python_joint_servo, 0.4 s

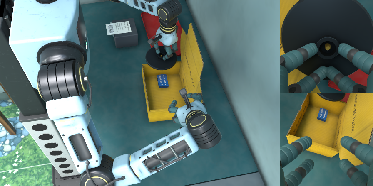R joints 5 36 4 113 88 -97 7, 410 -195 231, 4 76 -64, 95 18 26, 37, tips 19 -26 131, 19 26 131, -19 26 131, -19 -26 131. L joints 37 31 -52 108 49 -105 -5, 418 119 138, 0 0 -100, -48 88 0, 24, tips 19 22 130, 19 -19 131, -19 -4 130, -19 6 130. Torso joints 773. Base. Camera 195 -658 1022, 8 55 -83, 99 -16 -1
right.servo_j([0.082, 0.624, 0.076, 1.964, 1.535, -1.685, 0.129])
right.gripper.move(0.037)
right.move_thumb(0.019, -0.026, 0.131)
right.move_index(0.019, 0.026, 0.131)
right.move_middle(-0.019, 0.026, 0.131)
right.move_ring(-0.019, -0.026, 0.131)
left.servo_j([0.654, 0.534, -0.911, 1.891, 0.852, -1.841, -0.081])
left.gripper.move(0.024)
left.move_thumb(0.019, 0.022, 0.130)
left.move_index(0.019, -0.019, 0.131)
left.move_middle(-0.019, -0.004, 0.130)
left.move_ring(-0.019, 0.006, 0.130)
torso.move(0.773)
base.move(0.000, 0.000, 0.000)

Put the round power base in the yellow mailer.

right.servo_j([0.081, 0.624, 0.077, 1.964, 1.536, -1.685, 0.128])
right.move_thumb(0.019, -0.027, 0.131)
right.move_index(0.019, 0.027, 0.131)
right.move_middle(-0.019, 0.027, 0.131)
right.move_ring(-0.019, -0.027, 0.131)
left.servo_j([0.764, 0.180, -1.072, 1.648, 0.770, -1.844, 0.118])
left.gripper.move(0.009)
left.move_thumb(0.019, 0.008, 0.125)
left.move_index(0.019, 0.004, 0.121)
left.move_middle(-0.019, 0.016, 0.118)
left.move_ring(-0.019, -0.014, 0.118)
